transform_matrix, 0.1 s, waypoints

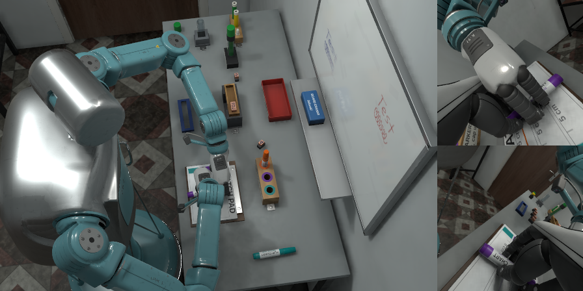R 364 25 30, 0 4 -100, -4 100 4, 14, tips 16 30 125, 21 57 126, 4 60 126. L 419 30 30, 1 -4 -100, -14 99 -4, 14, tips 15 -32 125, 21 -61 126, 4 -61 125. Base. Camera 375 -581 1326, 4 51 -86, 99 -12 -3
right matrix: -0.999 -0.043 0.003 0.364 -0.042 0.998 0.039 0.025 -0.005 0.038 -0.999 0.030; gripper: 0.014; thumb: 0.016 0.030 0.125; index: 0.021 0.057 0.126; middle: 0.004 0.060 0.126
left matrix: -0.990 -0.140 0.011 0.419 -0.140 0.989 -0.036 0.030 -0.006 -0.037 -0.999 0.030; gripper: 0.014; thumb: 0.015 -0.032 0.125; index: 0.021 -0.061 0.126; middle: 0.004 -0.061 0.125
base: 0.000 0.000 0.000

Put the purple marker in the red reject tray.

right matrix: -0.999 -0.042 0.019 0.364 -0.041 0.998 0.038 0.025 -0.020 0.038 -0.999 0.031; gripper: 0.012; thumb: 0.016 0.029 0.125; index: 0.021 0.058 0.126; middle: 0.004 0.061 0.126
left matrix: -0.990 -0.141 0.010 0.418 -0.142 0.989 -0.036 0.031 -0.004 -0.037 -0.999 0.028; gripper: 0.000; thumb: 0.016 -0.048 0.119; index: 0.020 -0.051 0.122; middle: 0.004 -0.055 0.122
